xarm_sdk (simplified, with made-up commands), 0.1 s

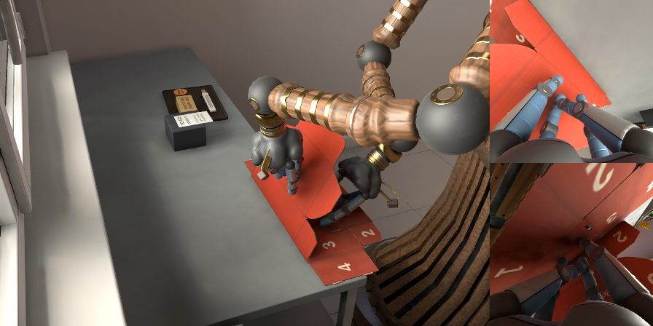R 447 234 812, 68 31 -67, 61 28 74, 0, tips 0 27 161, 32 5 190, -1 35 190, -31 4 189. L 560 247 921, -16 -25 -96, 84 47 -26, 0, tips 0 -25 162, 32 -5 189, -1 -34 190, -32 -4 190. Base. Camera 591 1298 1675, 5 -83 -56, -100 -6 0
right.set_servo_cartesian([446.6, 234.3, 812.4, 132.0, 0.1, 114.5])
right.set_gripper_position(0)
right.move_thumb(0.0, 26.6, 161.5)
right.move_index(31.9, 4.7, 189.6)
right.move_middle(-1.1, 35.1, 190.1)
right.move_ring(-31.0, 4.4, 189.5)
left.set_servo_cartesian([559.9, 246.9, 921.3, -164.6, 7.7, 121.1])
left.set_gripper_position(0)
left.move_thumb(0.0, -25.2, 162.5)
left.move_index(31.9, -5.1, 189.4)
left.move_middle(-0.8, -33.5, 190.1)
left.move_ring(-32.2, -3.5, 189.8)
base.move(0.0, 0.0, 0.0)

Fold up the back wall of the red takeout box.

right.set_servo_cartesian([444.0, 233.5, 801.2, 134.0, -0.2, 114.5])
right.move_thumb(0.0, 28.6, 159.6)
right.move_index(33.2, -10.5, 189.4)
right.move_middle(-1.1, 32.3, 189.5)
right.move_ring(-34.2, -22.4, 188.3)
left.set_servo_cartesian([552.2, 222.7, 901.4, -169.4, 6.4, 116.6])
left.move_thumb(0.0, -26.8, 161.0)
left.move_index(32.1, -5.1, 189.3)
left.move_middle(-0.8, -30.4, 188.6)
left.move_ring(-32.2, -2.9, 189.8)
base.move(0.1, -0.1, 0.0)
